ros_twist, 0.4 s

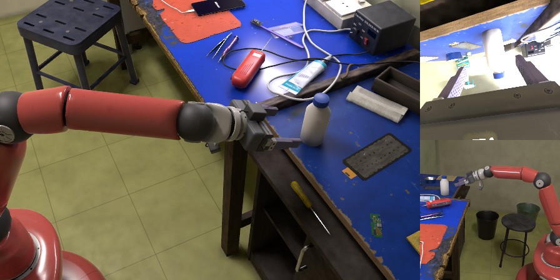R 137 -706 829, 32 -85 -42, 93 36 0, 93. Camera -529 -531 1524, 67 -2 -74, -3 -100 0

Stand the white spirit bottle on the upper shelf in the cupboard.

twist: {linear: {x: 0.041, y: -0.034, z: 0.024}, angular: {x: 0.01, y: 0.01, z: -0.02}}
gripper: {position: 0.093}
